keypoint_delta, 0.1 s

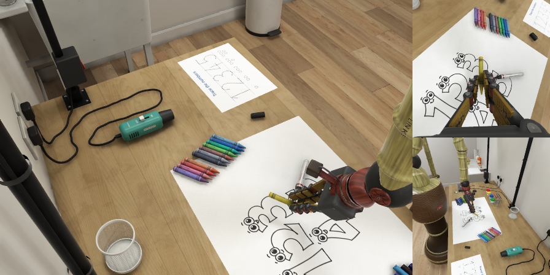R 177 767 477, -37 84 40, 46 -20 87, 12. Camera 835, -3 74 67, 100 4 0

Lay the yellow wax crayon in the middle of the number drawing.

R523521479503500502499502494
